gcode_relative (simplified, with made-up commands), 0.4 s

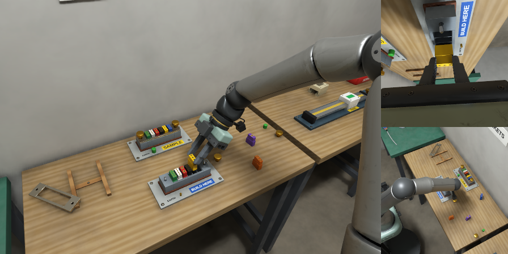R 516 25 97, 0 60 -80, -100 1 0, 28. Camera 83 303 632, 66 -40 -64, -49 -87 3

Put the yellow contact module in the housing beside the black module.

G91 G1 X-0.2 Y0.5 Z-4.7 A0.0 B0.0 C0.0 S0.0
